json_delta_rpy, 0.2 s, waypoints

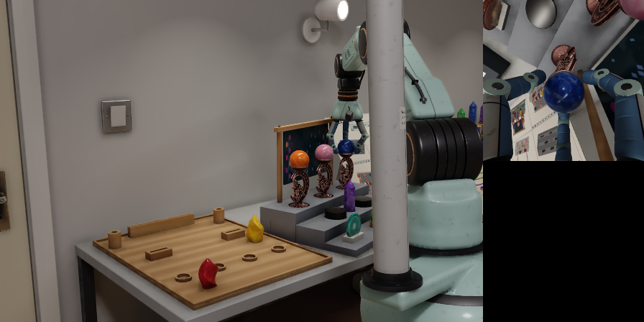R 542 -387 207, 4 -3 -100, 97 25 3, 54, tips 0 -35 146, 30 18 147, -31 18 147. Base. Camera -535 857 469, 78 -60 -18, -62 -79 -2

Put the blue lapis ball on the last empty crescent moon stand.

{"arm": {"grip": 0.47, "thumb": {"thumb_x": 0.0, "thumb_y": -6.0, "thumb_z": 0.0}, "index": {"index_x": 5.0, "index_y": 2.0, "index_z": 0.0}, "middle": {"middle_x": -4.0, "middle_y": 2.0, "middle_z": 0.0}}, "base": {"forward": 0.0, "left": 0.1, "turn_left": 0.0}}
